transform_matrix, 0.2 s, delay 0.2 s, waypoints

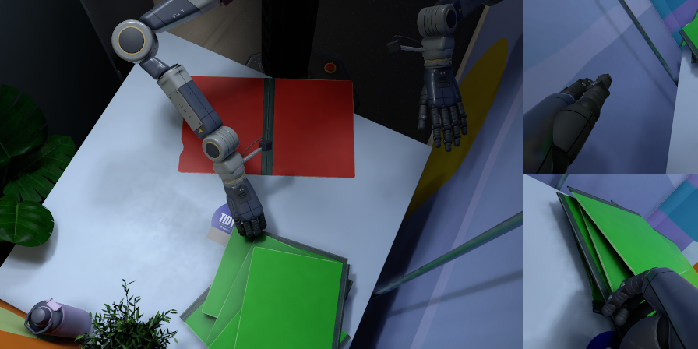R 559 -344 782, 22 1 -98, 97 11 22, 36, tips 15 20 124, 21 72 126, 4 69 121, -13 75 122, -28 77 109. L 507 115 950, 36 -8 -93, -91 20 -37, 29, tips 55 -104 74, 26 -143 97, 4 -153 102, -18 -145 97, -40 -123 85. Camera 890 -437 2089, -32 11 -94, 32 95 0
right matrix: -0.112 0.969 0.220 0.559 0.994 0.112 0.011 -0.344 -0.014 0.220 -0.975 0.782; gripper: 0.036; thumb: 0.015 0.020 0.124; index: 0.021 0.072 0.126; middle: 0.004 0.069 0.121; ring: -0.013 0.075 0.122; little: -0.028 0.077 0.109
left matrix: -0.218 -0.906 0.362 0.507 -0.976 0.202 -0.082 0.115 0.001 -0.371 -0.929 0.950; gripper: 0.029; thumb: 0.055 -0.104 0.074; index: 0.026 -0.143 0.097; middle: 0.004 -0.153 0.102; ring: -0.018 -0.145 0.097; little: -0.040 -0.123 0.085

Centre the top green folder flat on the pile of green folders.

right matrix: -0.086 0.977 0.195 0.566 0.996 0.084 0.014 -0.321 -0.002 0.196 -0.981 0.771; gripper: 0.046; index: 0.022 0.079 0.126; middle: 0.005 0.083 0.128
left matrix: -0.218 -0.907 0.360 0.507 -0.976 0.202 -0.081 0.114 0.001 -0.369 -0.929 0.949; index: 0.027 -0.143 0.097; ring: -0.017 -0.145 0.098; little: -0.040 -0.122 0.085
